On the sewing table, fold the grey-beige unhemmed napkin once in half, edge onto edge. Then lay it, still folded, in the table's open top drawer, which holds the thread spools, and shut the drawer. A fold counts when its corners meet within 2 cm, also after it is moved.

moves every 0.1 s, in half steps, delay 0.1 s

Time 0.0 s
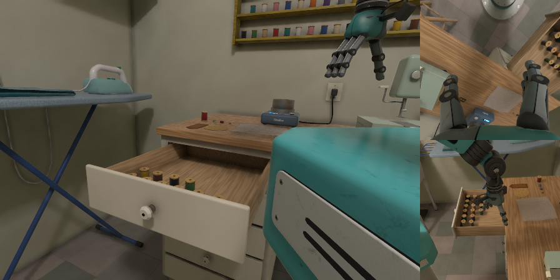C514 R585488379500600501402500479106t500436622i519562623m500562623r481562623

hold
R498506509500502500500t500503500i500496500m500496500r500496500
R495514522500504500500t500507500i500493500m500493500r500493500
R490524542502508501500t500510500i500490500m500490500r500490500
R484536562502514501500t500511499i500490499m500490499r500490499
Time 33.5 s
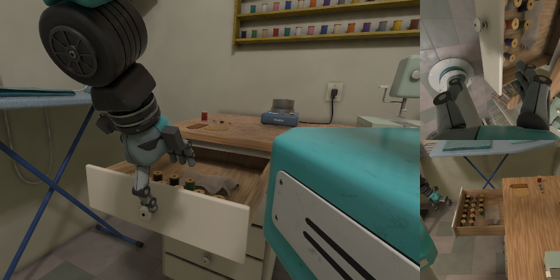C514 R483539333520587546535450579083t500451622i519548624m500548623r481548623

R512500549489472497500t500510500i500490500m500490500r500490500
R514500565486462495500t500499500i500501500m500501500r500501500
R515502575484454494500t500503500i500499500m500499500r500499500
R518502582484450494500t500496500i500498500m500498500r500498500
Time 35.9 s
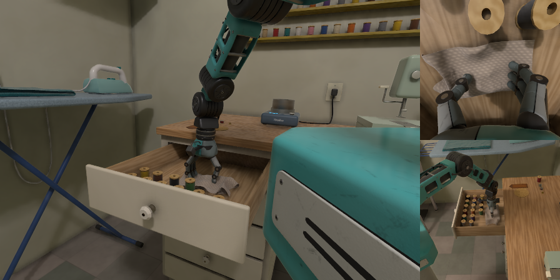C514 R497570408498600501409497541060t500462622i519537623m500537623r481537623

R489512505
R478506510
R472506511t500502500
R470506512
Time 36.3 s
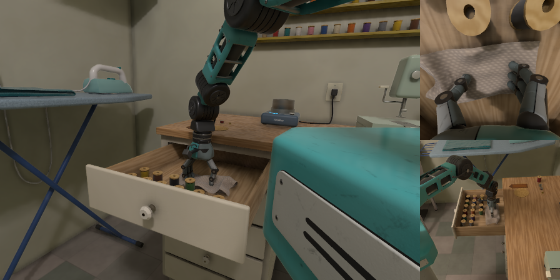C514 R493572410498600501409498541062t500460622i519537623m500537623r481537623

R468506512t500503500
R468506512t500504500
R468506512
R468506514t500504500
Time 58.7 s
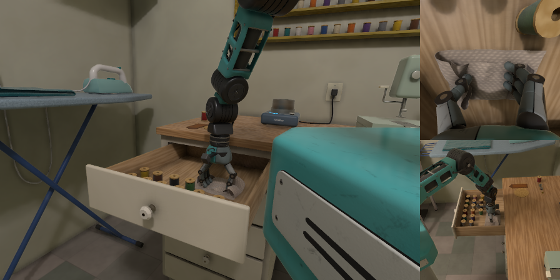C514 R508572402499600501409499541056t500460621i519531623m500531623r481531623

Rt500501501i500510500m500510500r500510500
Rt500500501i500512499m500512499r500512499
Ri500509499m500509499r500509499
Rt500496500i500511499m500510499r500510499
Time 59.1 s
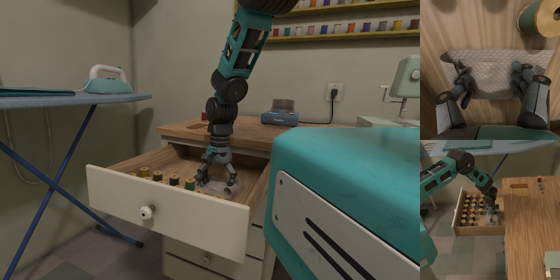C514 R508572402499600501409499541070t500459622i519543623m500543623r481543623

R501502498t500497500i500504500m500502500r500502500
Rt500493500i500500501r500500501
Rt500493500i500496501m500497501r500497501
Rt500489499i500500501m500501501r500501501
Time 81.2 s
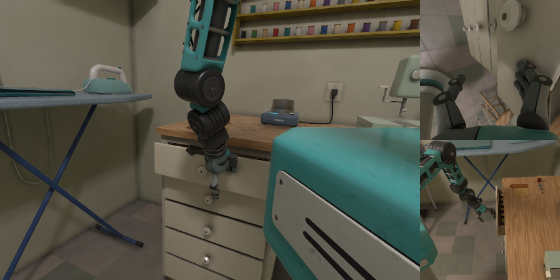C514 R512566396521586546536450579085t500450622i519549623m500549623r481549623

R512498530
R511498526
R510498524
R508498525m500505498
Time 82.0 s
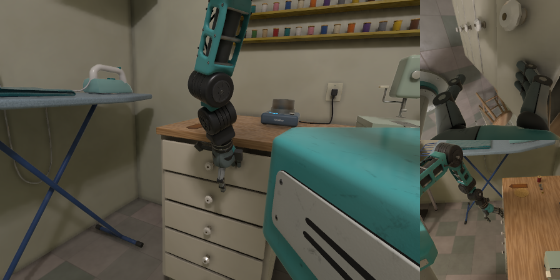C514 R517566406521586546535450579085t500450622i519549623m500550622r481550622

R508498523
R507498519m500505500
Ri500507498
Ri500509498r500508499
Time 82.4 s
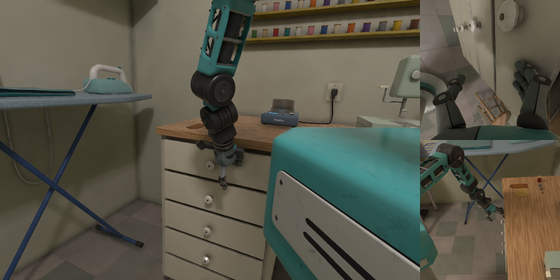C514 R518566409521586546535449578082t500450622i519546624m500547623r481546623

Ri500510498m500509499r500509499
R506502515i500511498m500510499r500510499
R507502519i500512498m500511499r500511499
R508502525
R508502525497500503500i500514497m500513498r500513498
Rm500515498
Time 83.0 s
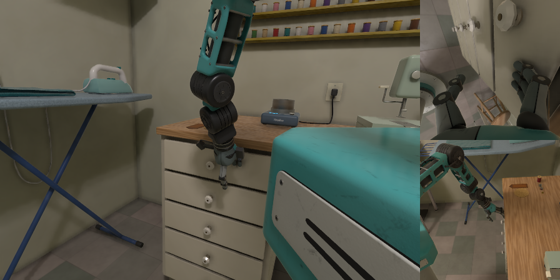C514 R518565409522586547535448578080t500450622i519544624m500544624r481544624

Ri500517496m500516497r500516497
Ri500518496m500517497r500517497
R507504521t500501500
R503504512t500497500i500522495m500521496r500521495
R497504497t500494500i500526494m500526494r500526494
R488498476t500493500i500527493m500527493r500529492
R479488456t500491500i500528490m500530489r500526491
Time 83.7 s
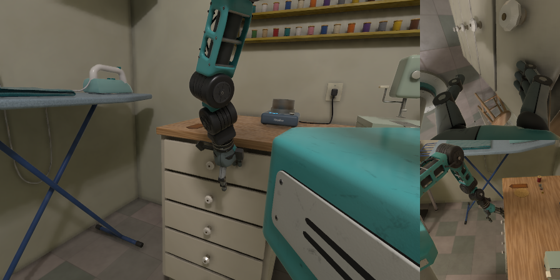C514 R517566408522586546535449579089t500448622i519552623m500551624r481552624

R473470443t500491500i500519492m500522490r500521490
R472454437i500498503m500498502r500499502
R476446446i500488508m500486508r500489507
R483448459i500486508r500486508
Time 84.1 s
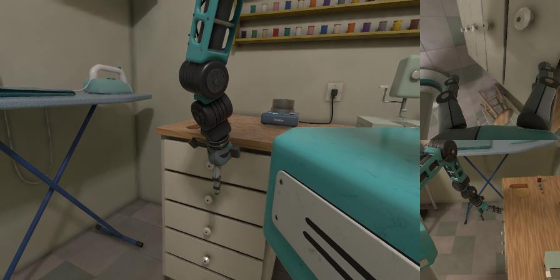C514 R512560396521586546536450579106t500438622i519577615m500579615r481578615

R489460474m500490505r500490505
R492474484i500495502m500495502
R496488491
hold
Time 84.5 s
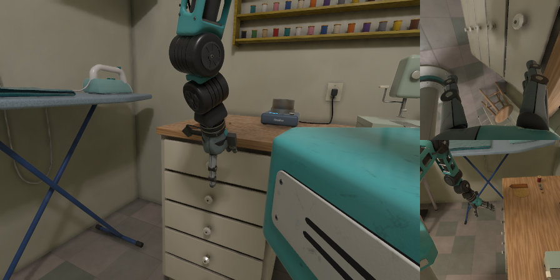C514 R509551390521587546536450579106t500436622i519564623m500564623r481564623

R500500500
hold
hold
hold
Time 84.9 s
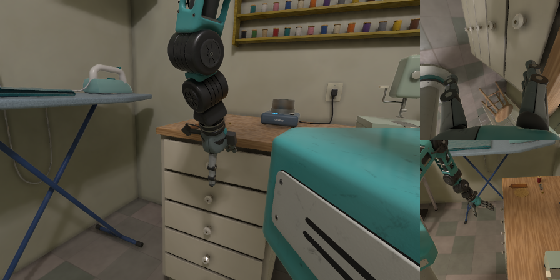C514 R509551389521587545536450579106t500436622i519563623m500563623r481563623

hold
hold
hold
hold
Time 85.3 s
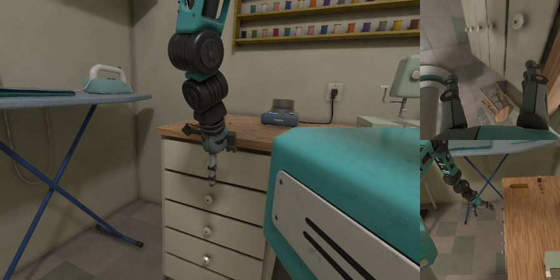C514 R509551389521587545536450579106t500436622i519563623m500563623r481563623

done
